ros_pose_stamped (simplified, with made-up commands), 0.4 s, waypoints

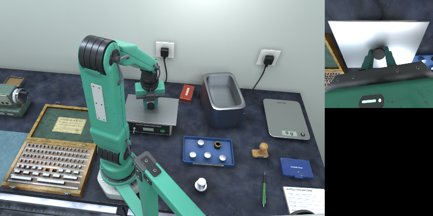R 246 146 1012, 0 0 -100, 85 -53 0, 30. Camera -142 -418 1805, 40 51 -76, 78 -62 0
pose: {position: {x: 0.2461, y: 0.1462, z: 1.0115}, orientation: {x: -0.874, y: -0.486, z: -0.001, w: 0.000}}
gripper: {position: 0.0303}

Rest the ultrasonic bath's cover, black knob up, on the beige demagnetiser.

pose: {position: {x: 0.2453, y: 0.1468, z: 1.0104}, orientation: {x: -0.874, y: -0.486, z: -0.001, w: 0.000}}
gripper: {position: 0.0533}
